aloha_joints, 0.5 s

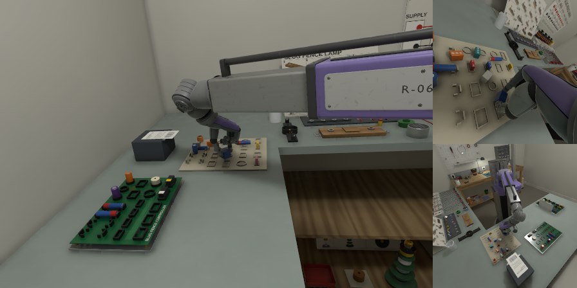R joints 15 85 205 -35 -98 109, 659 -271 43, 0 0 -100, -58 -82 0, 5, tips 15 28 122, 16 64 122, 7 32 77, -8 29 70, -16 30 60. Torso joints 649. Base. Camera 381 432 376, 37 -85 -38, -93 -36 -10
[0.254, 1.490, 0.205, -0.606, -1.717, 1.911, 0.05, 0.015, 0.028, 0.122, 0.016, 0.064, 0.122, 0.007, 0.032, 0.077, -0.008, 0.029, 0.070, -0.016, 0.030, 0.060, 0.649, 0.000, 0.000, 0.000]

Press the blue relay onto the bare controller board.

[0.087, 1.520, 0.225, -0.636, -1.590, 1.684, 0.00, 0.017, 0.047, 0.116, 0.018, 0.049, 0.118, 0.007, 0.031, 0.071, -0.008, 0.028, 0.064, -0.016, 0.030, 0.058, 0.649, 0.000, 0.000, 0.000]
